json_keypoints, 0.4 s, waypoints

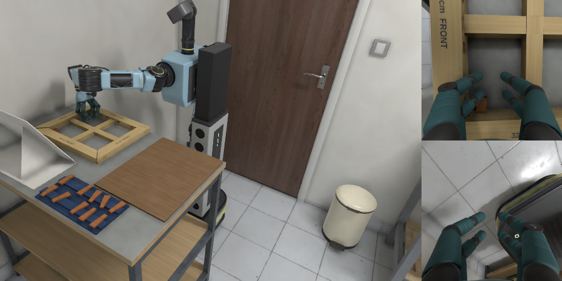R 150 -281 373, 0 0 -100, -83 56 0, 20, tips 19 -18 131, 19 18 131, -19 18 131, -19 -18 131. L 394 348 875, -31 5 -95, 2 100 5, 27, tips 19 21 131, 19 -22 131, -19 -20 131, -19 27 131. Base. Camera -755 1266 1634, 38 -76 -53, -87 -49 8
{"right": {"points": [150.1, -281.0, 492.9, 166.0, -292.0, 372.9, 133.1, -269.8, 373.0], "thumb": [18.6, -17.9, 131.3], "index": [18.6, 18.0, 131.3], "middle": [-18.6, 18.0, 131.3], "ring": [-18.6, -18.0, 131.3]}, "left": {"points": [431.8, 341.7, 988.4, 394.9, 371.2, 875.7, 393.8, 324.6, 873.4], "thumb": [18.6, 21.4, 131.1], "index": [18.6, -21.5, 131.2], "middle": [-18.6, -20.1, 131.3], "ring": [-18.6, 26.9, 130.9]}, "base": [0.0, 0.0, 0.000]}

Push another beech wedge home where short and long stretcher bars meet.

{"right": {"points": [149.8, -280.9, 493.1, 165.9, -291.9, 373.0, 132.9, -269.6, 373.2], "thumb": [18.6, -18.0, 131.3], "index": [18.6, 18.0, 131.5], "middle": [-18.6, 18.0, 131.5], "ring": [-18.6, -18.0, 131.5]}, "left": {"points": [427.9, 341.7, 1000.9, 391.1, 371.1, 888.1, 390.1, 324.5, 885.9], "index": [18.6, -20.9, 131.1], "middle": [-18.6, -20.2, 131.0], "ring": [-18.6, 27.0, 130.8]}, "base": [-0.1, 0.2, -0.001]}
